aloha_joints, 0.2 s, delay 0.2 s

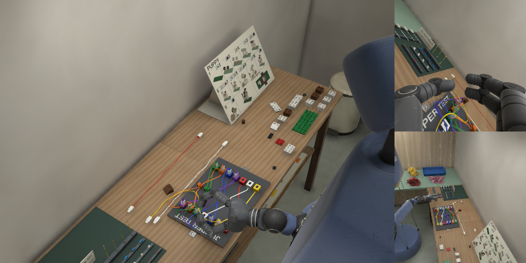R joints 12 45 -79 126 50 -21 64, 565 -36 162, 89 43 -16, 42 -61 67, 19, tips 0 -22 158, 15 19 160, -15 20 160. Torso joints 844. Base. Camera -81 654 1445, 49 -52 -69, -73 -68 -1
[0.206, 0.780, -1.384, 2.191, 0.881, -0.364, 1.124, 0.12, 0.000, -0.022, 0.158, 0.015, 0.019, 0.160, -0.015, 0.020, 0.160, 0.844, 0.000, 0.000, 0.000]

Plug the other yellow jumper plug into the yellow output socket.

[0.463, 0.875, -1.413, 2.192, 0.435, -0.447, 1.147, 0.12, 0.000, -0.022, 0.158, 0.015, 0.019, 0.160, -0.015, 0.020, 0.160, 0.844, 0.000, 0.000, 0.001]
